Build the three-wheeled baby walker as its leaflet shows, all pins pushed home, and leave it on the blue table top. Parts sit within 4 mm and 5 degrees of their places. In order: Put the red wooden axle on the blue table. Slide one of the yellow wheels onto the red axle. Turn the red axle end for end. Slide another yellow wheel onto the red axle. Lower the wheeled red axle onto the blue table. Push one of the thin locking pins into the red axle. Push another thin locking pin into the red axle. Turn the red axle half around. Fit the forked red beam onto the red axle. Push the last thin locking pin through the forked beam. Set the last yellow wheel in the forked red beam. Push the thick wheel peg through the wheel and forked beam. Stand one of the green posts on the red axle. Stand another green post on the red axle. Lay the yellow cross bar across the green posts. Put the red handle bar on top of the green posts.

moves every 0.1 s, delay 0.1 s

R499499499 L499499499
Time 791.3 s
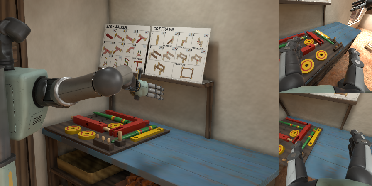C513 R510596670540543581591489461126t500425645i523574647m500574647r477574647e472554537 L386611731597526501501500400126t500576645i523426647m500426647r477426647e277641693

hold
R502501501501501502500
R506503503502502505500e508508505
R510506506503504508500e513513507
R513509509503505511500e517516511
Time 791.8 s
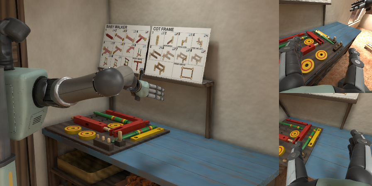C513 R511597671539544581591493459126t500425645i523574647m500574647r477574647e474556537 L386611731597526501501500400126t500576645i523426647m500426647r477426647e277641693

R515512513504506514500e521519517
R517516517504507517500e524523520
R517519521504508519500e526524525
R516522525503508520500e527524531
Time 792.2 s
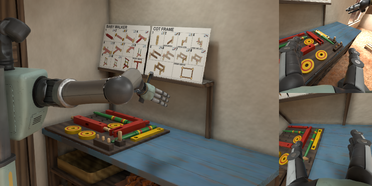C513 R518603676537547580586515452126t500425645i523574647m500574647r477574647e483564543 L386611731596526501501500400126t500576645i523426647m500426647r477426647e277641693

R514525529502509521500e527522536
R510526532501509522500e526522540
R507526535499509522500e524519544
R504524538498509520500e522513549
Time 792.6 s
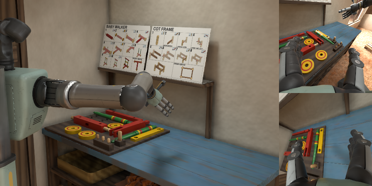C513 R525615689530555578570543443126t500425645i523574647m500574647r477574647e494574558 L386611731596526501501500400126t500576645i523426647m500426647r477426647e277641693

R500523538497510518500
R498519537496510517500
R497515535496510514500e511502550 Le501500500
R496511532495509512500e506497549
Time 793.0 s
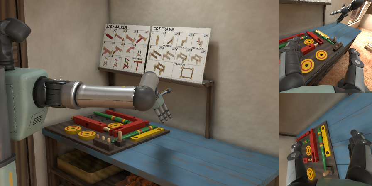C513 R526625706523566572546558432126t500425645i523574647m500574647r477574647e503579579 L386611731596526501501500400126t500576645i523426647m500426647r477426647e277641693

R496505529495509509500e503494545
R495505525495509508500e501492542
R496501521496508506500e499491534
R497498517497506504500e498491528
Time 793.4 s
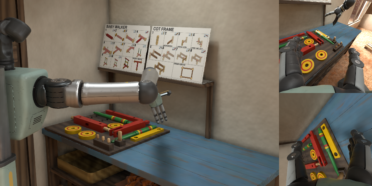C513 R525630719521574564526559423126t500425645i523574647m500574647r477574647e505576599 L386611731596526501501500400126t500576645i523426647m500426647r477426647e277641693

R497497513498505503500
R498497509498504502500
hold
R499498501500501500500
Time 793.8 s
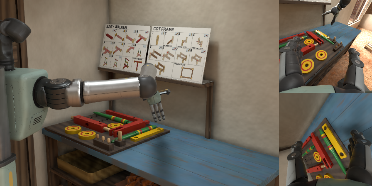C513 R525629725522577559517557419126t500425645i523574647m500574647r477574647e505574608 L386611731596526501501500400126t500576645i523426647m500426647r477426647e277641693

hold
hold
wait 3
R498498498
hold
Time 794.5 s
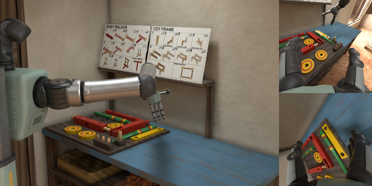C513 R525629726522578559516557419126t500425645i523574647m500574647r477574647e505573609 L386611731596526501501500400126t500576645i523426647m500426647r477426647e277641693

hold
hold
R499497500 L499498500
R498493500e500493503 L499495499e500494499
R498488499e500487503 L499489499e500488499
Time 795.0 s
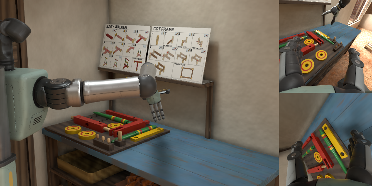C513 R525629726522578559516557419126t500425645i523574647m500574647r477574647e505573609 L386611731596526501501500400126t500576645i523426647m500426647r477426647e277641693

R499482499e500482503 L498483499e500483499
R499478498e500480503 L498478499e501479501
R499473499e500477503 L499474499e501476503
R499473499e499477503 L499473499e501476504
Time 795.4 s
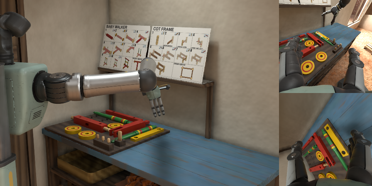C513 R525622726522578559516557419126t500425645i523574647m500574647r477574647e505566609 L386604731596526501501500400126t500576645i523426647m500426647r477426647e277634693

R499476500e499479504 L499476499e501478503
R499479499e500480503 L499478500e501480501
R499478499e500480503 L499479500e501479500
R499478499e500479503 L499479499e500479500
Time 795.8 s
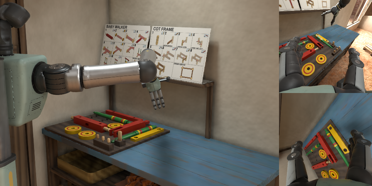C513 R525611726522578559516557419126t500425645i523574647m500574647r477574647e504556609 L386594731596526501501500400126t500576645i523426647m500426647r477426647e277624694

R499478499e500478503 L497474502e500477502
R497480500e500480503 L496481501e500480500
R497480500e500481503 L496480501e501481500
R497479500e500480503 L496479502e501480501
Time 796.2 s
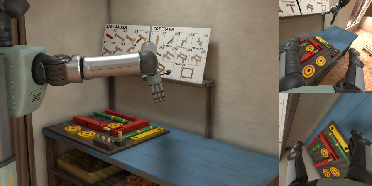C513 R525602725522578559516557419126t500425645i523574647m500574647r477574647e505547609 L387585731596526501501500400126t500576645i523426647m500426647r477426647e277615694

R497479500e500480502 L496480502e500480501
R497479501e500481502 L496479502e501480501
R497477501e500480502 L496478502e501479501
R498478500e500480502 L496478503e501479501
